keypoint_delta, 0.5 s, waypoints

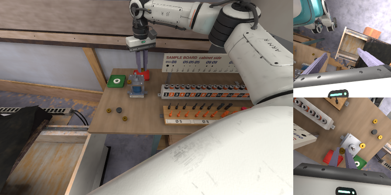R -25 322 480, 0 100 0, -90 0 -44, 23. L -384 145 9, 0 100 0, -89 0 -45, 128. Base. Head -26 50. Camera 489, 0 77 64, 100 0 0

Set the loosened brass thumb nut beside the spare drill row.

R533503462480499473519499525 L500500500 B500500500
